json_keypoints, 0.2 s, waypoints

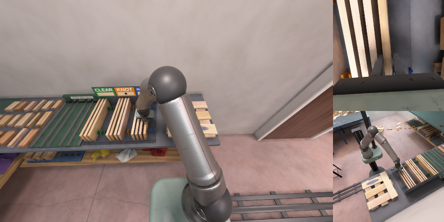R 520 281 78, 27 5 -96, 1 -100 -5, 21. Base. Camera 12 148 738, 67 -2 -74, -3 -100 0
{"arm": {"points": [487.4, 274.1, 193.0, 519.9, 301.2, 78.8, 520.1, 259.8, 76.6]}, "base": [0.0, 0.0, 0.000]}

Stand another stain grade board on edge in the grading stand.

{"arm": {"points": [485.7, 272.3, 194.0, 519.2, 300.7, 80.4, 519.6, 259.4, 77.7]}, "base": [0.0, 0.2, 0.000]}
